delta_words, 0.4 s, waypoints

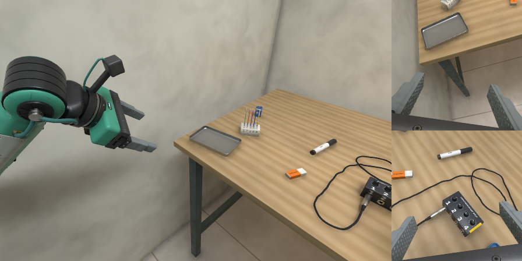R 479 267 282, -2 66 75, 94 -24 24, 110. L -117 250 390, 52 67 53, 40 36 -84, 85. Camera 455, 0 54 84, 100 0 0

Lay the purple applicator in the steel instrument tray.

R away 1 L right 83 down 7 away 67 tipnear 5 ccw 2 tipright 3 close 26
